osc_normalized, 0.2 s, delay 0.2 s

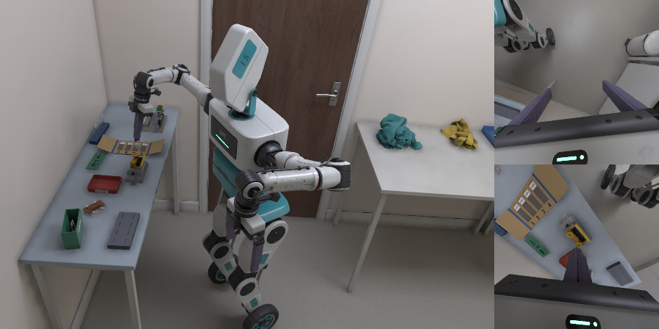R 367 -375 212, 21 3 -98, -16 99 0, 0. L 351 489 313, 0 0 -100, 0 100 0, 128. Base. Camera 837 1172 1262, -46 -66 -60, -85 52 7

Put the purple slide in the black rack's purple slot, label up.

[-0.166, -0.255, 0.001, 0.001, 0.001, -0.110, 1.00, 0.000, 0.000, 0.000, 0.000, 0.000, 0.000, -1.00, 0.000, 0.000, 0.000]
